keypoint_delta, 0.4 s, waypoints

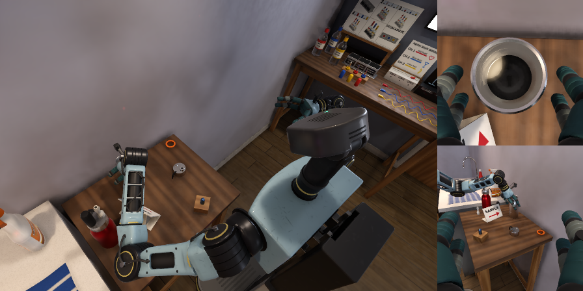R 345 620 694, -95 7 -31, -31 -4 95, 112, tips 19 -66 131, 19 66 131, -19 66 131, -19 -66 131. L -275 840 521, -36 87 33, 67 0 74, 103, tips 19 60 131, 19 -60 131, -19 -60 131, -19 60 131. Base. Camera 951, 9 77 63, 99 -11 0

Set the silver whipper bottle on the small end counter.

R500500500501500500501500500 L492509508502499504496499497t500500500i500500500m500500500r500500500 B500500500
